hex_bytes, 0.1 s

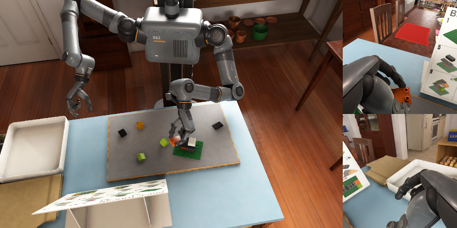R -430 868 674, 35 74 -57, -85 -1 -52, 27, tips 17 16 123, 26 76 124, 6 44 75, -13 40 67. L -12 887 531, -54 75 -38, -67 -12 73, 13, tips 15 -26 123, 25 -67 124, 6 -44 63, -14 -42 56. Base. Camera 1029, -2 80 60, 100 3 0

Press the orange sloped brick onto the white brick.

800800800800800800B7C8008008008008008008008008008008008007B77D27BF7737EC8A4FFF800800800800800800800800800800800800800800800
